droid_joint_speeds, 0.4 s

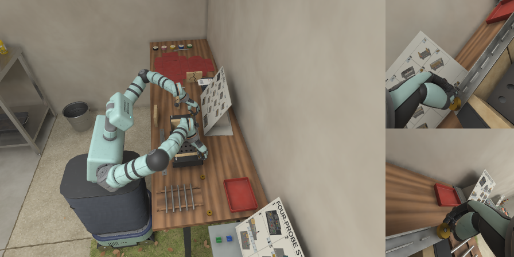R joints 143 47 -107 95 132 -113 156, 580 -116 992, 0 0 -100, 62 -78 0, 0, tips 3 47 96, 20 48 103, 5 51 104. L joints 116 84 -78 112 107 -81 73, 579 224 995, 0 0 -100, -99 14 0, 0, tips 24 -45 98, 20 -50 105, 6 -52 105. Torso joints 123. Base. Camera 432 -904 2026, 9 69 -72, 99 -13 0

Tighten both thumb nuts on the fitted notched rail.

[-0.04, -0.01, 0.01, -0.05, -0.03, 0.01, -0.04, 0.46, 0.012, -0.063, 0.003, 0.001, 0.019, 0.004, 0.000, 0.014, 0.004, -0.01, -0.05, -0.01, -0.06, -0.01, 0.00, -0.02, 0.44, -0.018, 0.057, 0.001, -0.001, -0.017, 0.003, 0.000, -0.020, 0.004, -0.001, -0.002, 0.001, 0.004]
